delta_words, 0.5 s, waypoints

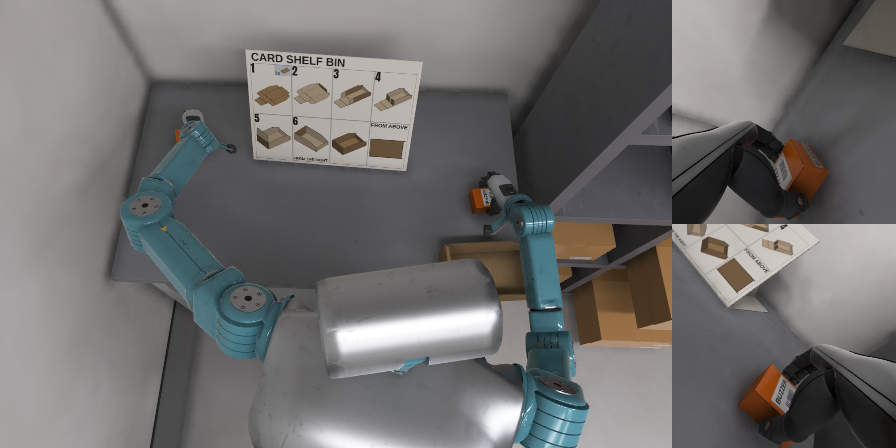R 388 1138 524, -2 98 17, -13 -18 98, 51, tips 15 12 124, 21 78 125, 4 78 125. L -402 1137 711, -37 93 6, 19 13 -97, 52, tips 15 -13 124, 21 -79 125, 4 -79 125. Base. Camera 1167, 0 93 37, 100 1 0

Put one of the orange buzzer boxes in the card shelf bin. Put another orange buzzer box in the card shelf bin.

R up 21 tipaway 0 close 16t501519497i499489498m500492498 L up 20 near 2 tipaway 0 close 16t502484498i500511499m500508499 B500500500
